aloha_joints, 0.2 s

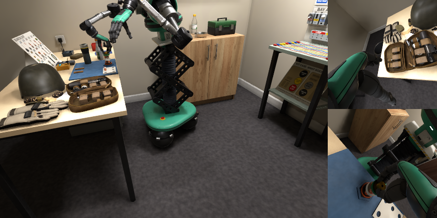R joints 97 3 -103 57 118 -107 -144, 461 -8 869, 0 2 -100, -95 -32 0, 17, tips 14 31 124, 24 61 124, 6 65 125, -10 43 56, -22 42 51. L joints -12 54 57 133 54 -106 33, 346 478 1032, 0 1 -100, -85 -53 -1, 96, tips 15 12 123, 21 -106 124, 4 -106 125, -12 -107 122, -28 -104 102. Torso joints 230. Base. Camera 388 1541 1207, -19 -84 -51, -97 25 -5
[-0.211, 0.944, 0.987, 2.329, 0.941, -1.846, 0.580, 1.00, 0.015, 0.012, 0.123, 0.021, -0.106, 0.124, 0.004, -0.106, 0.125, -0.012, -0.107, 0.122, -0.028, -0.104, 0.102, 1.685, 0.051, -1.806, 1.003, 2.062, -1.874, -2.512, 0.17, 0.014, 0.031, 0.124, 0.024, 0.061, 0.124, 0.006, 0.065, 0.125, -0.010, 0.043, 0.056, -0.022, 0.042, 0.051, 0.230, 0.000, 0.000, 0.000]

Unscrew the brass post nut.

[-0.211, 0.945, 0.986, 2.330, 0.942, -1.846, 0.582, 1.00, 0.015, 0.012, 0.123, 0.021, -0.106, 0.124, 0.004, -0.106, 0.125, -0.012, -0.107, 0.122, -0.028, -0.104, 0.102, 1.694, 0.014, -1.821, 1.007, 1.996, -1.916, -2.633, 0.17, 0.014, 0.030, 0.124, 0.024, 0.062, 0.124, 0.006, 0.066, 0.125, -0.011, 0.044, 0.056, -0.021, 0.041, 0.051, 0.230, 0.000, 0.000, 0.000]
